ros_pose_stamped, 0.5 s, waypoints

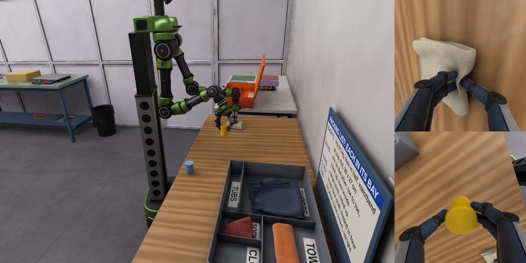R 407 -338 193, 0 0 -100, -80 60 0, 39, tips 0 -29 145, 12 26 146, -12 29 146. L 535 148 22, -10 -44 -89, 21 87 -45, 3, tips 0 8 144, 12 -12 147, -12 -11 147. Base. Camera 280 -1771 849, -3 91 -42, 100 1 -5
right_pose: {position: {x: 0.4074, y: -0.3376, z: 0.1934}, orientation: {x: 0.446, y: -0.895, z: 0.001, w: 0.003}}
right_gripper: {position: 0.0392}
right_thumb: {thumb_x: 0.0000, thumb_y: -0.0287, thumb_z: 0.1450}
right_index: {index_x: 0.0115, index_y: 0.0264, index_z: 0.1457}
right_middle: {middle_x: -0.0115, middle_y: 0.0287, middle_z: 0.1461}
left_pose: {position: {x: 0.5348, y: 0.1484, z: 0.0220}, orientation: {x: -0.114, y: -0.966, z: 0.229, w: 0.025}}
left_gripper: {position: 0.0026}
left_thumb: {thumb_x: 0.0000, thumb_y: 0.0080, thumb_z: 0.1440}
left_index: {index_x: 0.0115, index_y: -0.0123, index_z: 0.1470}
left_middle: {middle_x: -0.0115, middle_y: -0.0110, middle_z: 0.1466}
base: {forward: 0.0000, left: 0.0000, turn_left: 0.000}

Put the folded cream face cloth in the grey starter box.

right_pose: {position: {x: 0.4078, y: -0.3375, z: 0.1934}, orientation: {x: 0.446, y: -0.895, z: 0.001, w: 0.003}}
right_gripper: {position: 0.0241}
right_thumb: {thumb_x: 0.0000, thumb_y: -0.0091, thumb_z: 0.1396}
right_index: {index_x: 0.0115, index_y: 0.0135, index_z: 0.1418}
right_middle: {middle_x: -0.0115, middle_y: 0.0099, middle_z: 0.1402}
left_pose: {position: {x: 0.5328, y: 0.1437, z: 0.0440}, orientation: {x: -0.114, y: -0.968, z: 0.220, w: 0.026}}
left_gripper: {position: 0.0000}
left_thumb: {thumb_x: 0.0000, thumb_y: -0.0149, thumb_z: 0.1308}
left_index: {index_x: 0.0115, index_y: 0.0099, index_z: 0.1366}
left_middle: {middle_x: -0.0115, middle_y: 0.0096, middle_z: 0.1366}
base: {forward: 0.0001, left: 0.0001, turn_left: 0.000}
